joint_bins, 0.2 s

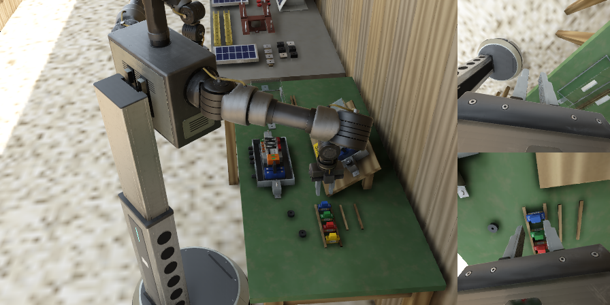R joints 83 60 -122 111 -55 -16 -100, 384 -419 96, 0 0 -100, 84 -54 0, 35. L joints 103 54 -120 128 -70 -6 64, 395 349 229, 0 0 -100, 99 -13 0, 20. Torso joints 922. Base. Camera -591 -1209 1329, 45 62 -65, 78 -62 -5

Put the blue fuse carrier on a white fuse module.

123 127 126 123 136 126 129 82 128 128 128 129 128 128 128 46 127 128 128 128
